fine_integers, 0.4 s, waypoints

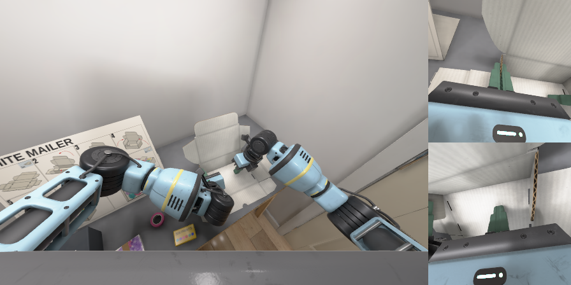R 505 -102 17, 5 32 -95, 44 -86 -26, 0. L 477 52 51, 83 31 -47, 36 -93 2, 2. Base. Head 0 47. Camera 164 0 568, 68 0 -73, 0 -100 0
50531,-10162,1653,-27624,-6301,-1695,0,47670,5207,5103,-25057,-4881,-15153,202,0,0,0,-8,8214

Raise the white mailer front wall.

50490,-10180,1070,-27644,-6295,-1666,0,48869,5773,5101,-27227,-5390,-11864,0,-9,-4,-6,-9,8214
